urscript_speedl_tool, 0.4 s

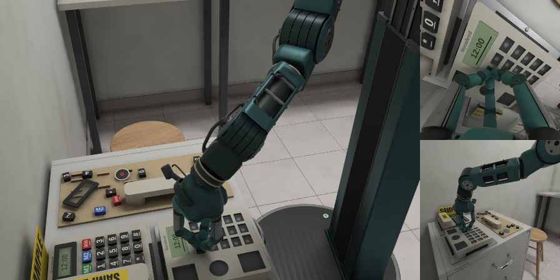R -20 635 552, -1 100 0, 97 1 25, 0, tips 0 -7 153, 8 5 153, -8 4 153. Base. Camera 696, 0 58 81, 100 0 0

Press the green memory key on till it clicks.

speedl(in_tool([0.000, -0.001, 0.011, 0.00, 0.00, 0.00]), a=5)
rq_move(255)
set_thumb([0.000, 0.010, -0.006])
set_index([-0.011, -0.008, -0.007])
set_middle([0.012, -0.007, -0.007])
set_base([0.000, 0.000, 0.000])
